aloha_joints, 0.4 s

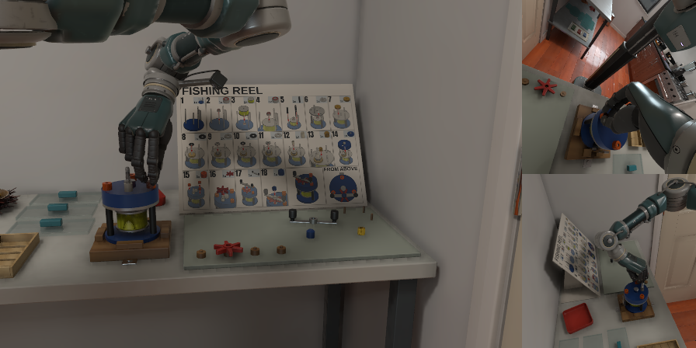R joints 91 47 -107 73 -55 102 41, 489 -253 135, -3 8 -100, -96 29 5, 5, tips 16 37 125, 22 58 126, 4 56 125, -10 40 66, -21 39 59. Torso joints 770. Base. Camera -369 -321 361, 96 -14 -26, -14 -99 1
[1.597, 0.813, -1.875, 1.279, -0.963, 1.784, 0.709, 0.05, 0.016, 0.037, 0.125, 0.022, 0.058, 0.126, 0.004, 0.056, 0.125, -0.010, 0.040, 0.066, -0.021, 0.039, 0.059, 0.770, 0.000, 0.000, 0.000]

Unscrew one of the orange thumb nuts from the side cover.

[1.721, 0.724, -2.026, 1.514, -1.344, 1.835, 0.008, 0.01, 0.012, 0.040, 0.124, 0.021, 0.056, 0.125, 0.004, 0.056, 0.124, -0.010, 0.040, 0.066, -0.021, 0.039, 0.059, 0.769, 0.000, 0.000, 0.000]
